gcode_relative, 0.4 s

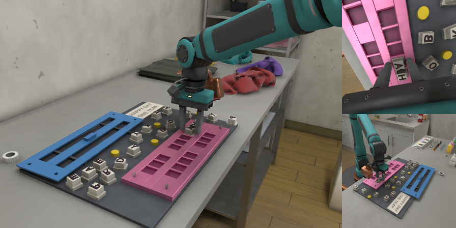R 598 -135 40, 0 0 -100, 97 22 0, 39. Camera 117 527 437, 59 -70 -40, -75 -66 4

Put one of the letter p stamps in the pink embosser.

G91 G1 X-9.9 Y-37.8 Z25.1 A0.0 B0.1 C1.3 S39.0
